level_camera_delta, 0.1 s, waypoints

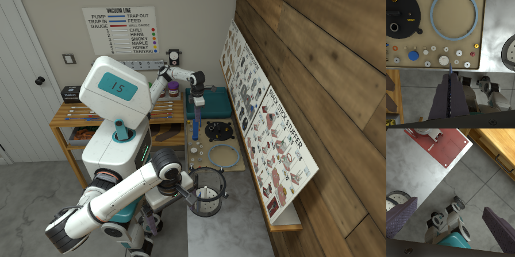R -67 702 378, 0 100 0, -81 0 -58, 128. L 18 832 1034, 0 100 1, 22 1 -98, 3. Base. Camera 1997, 0 66 75, 100 1 0

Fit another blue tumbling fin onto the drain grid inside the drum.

R500500500501499500500 L501475428499537500497 B500500500
